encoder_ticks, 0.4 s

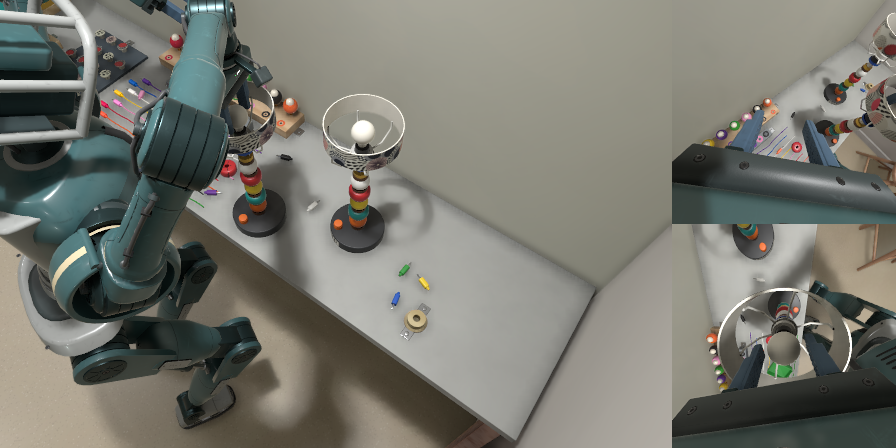R joints 152 12 -119 101 -31 77 117, 341 -15 343, 0 0 -100, -79 -61 0, 57. L joints 136 83 -93 130 -74 76 24, 380 253 378, 61 -35 -71, -50 -87 0, 55. Torso joints 321. Base. Camera 159 -678 1026, 27 45 -85, 85 -52 -1
3777,2188,693,3196,1693,2922,3374,57,3596,2987,989,3528,1205,2913,2320,55,321,0,0,2048

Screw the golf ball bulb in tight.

3783,2193,756,3075,1704,3066,3364,57,3595,2987,988,3528,1204,2912,2320,55,321,0,0,2048
